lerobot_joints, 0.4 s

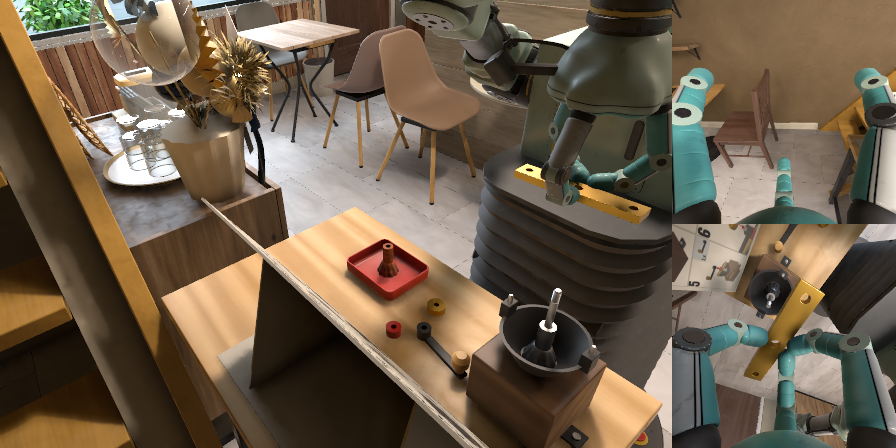R joints 122 -10 -82 65 -109 131 30, 406 140 303, -1 0 -100, -100 -7 1, 16, tips 0 -26 133, 8 7 131, -8 8 131. L joints -17 71 72 135 -141 83 -55, 399 510 381, 99 14 -7, 15 -89 44, 142, tips 0 82 147, 71 -41 147, -71 -41 147. Torso joints 243. Base. Camera 802 324 540, -43 -70 -57, -82 56 -7
{"right_j1.pos": 121.9, "right_j2.pos": -10.1, "right_j3.pos": -81.8, "right_j4.pos": 65.3, "right_j5.pos": -108.7, "right_j6.pos": 131.0, "right_j7.pos": 29.6, "right_grip.pos": 11, "right_thumb_x.pos": 0.0, "right_thumb_y.pos": -25.8, "right_thumb_z.pos": 132.7, "right_index_x.pos": 8.0, "right_index_y.pos": 7.4, "right_index_z.pos": 131.1, "right_middle_x.pos": -7.8, "right_middle_y.pos": 7.5, "right_middle_z.pos": 131.2, "left_j1.pos": -17.1, "left_j2.pos": 71.3, "left_j3.pos": 71.6, "left_j4.pos": 134.8, "left_j5.pos": -140.8, "left_j6.pos": 82.5, "left_j7.pos": -54.9, "left_grip.pos": 100, "left_thumb_x.pos": 0.0, "left_thumb_y.pos": 82.0, "left_thumb_z.pos": 146.6, "left_index_x.pos": 71.1, "left_index_y.pos": -41.0, "left_index_z.pos": 146.5, "left_middle_x.pos": -71.1, "left_middle_y.pos": -41.0, "left_middle_z.pos": 146.5, "t1.pos": 243.3, "forward.pos": 0.0, "left.pos": 0.0, "turn_left.pos": 0.0}

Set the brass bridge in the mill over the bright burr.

{"right_j1.pos": 110.1, "right_j2.pos": -10.7, "right_j3.pos": -81.2, "right_j4.pos": 73.3, "right_j5.pos": -115.4, "right_j6.pos": 124.0, "right_j7.pos": 41.6, "right_grip.pos": 1, "right_thumb_x.pos": 0.0, "right_thumb_y.pos": -14.5, "right_thumb_z.pos": 127.4, "right_index_x.pos": 8.9, "right_index_y.pos": -1.4, "right_index_z.pos": 128.0, "right_middle_x.pos": -7.9, "right_middle_y.pos": -2.3, "right_middle_z.pos": 127.9, "left_j1.pos": -17.0, "left_j2.pos": 71.2, "left_j3.pos": 71.7, "left_j4.pos": 134.9, "left_j5.pos": -140.7, "left_j6.pos": 82.6, "left_j7.pos": -55.0, "left_grip.pos": 100, "left_thumb_x.pos": 0.0, "left_thumb_y.pos": 82.0, "left_thumb_z.pos": 146.6, "left_index_x.pos": 71.1, "left_index_y.pos": -41.0, "left_index_z.pos": 146.5, "left_middle_x.pos": -71.1, "left_middle_y.pos": -41.0, "left_middle_z.pos": 146.5, "t1.pos": 243.6, "forward.pos": 0.0, "left.pos": 0.1, "turn_left.pos": 0.0}
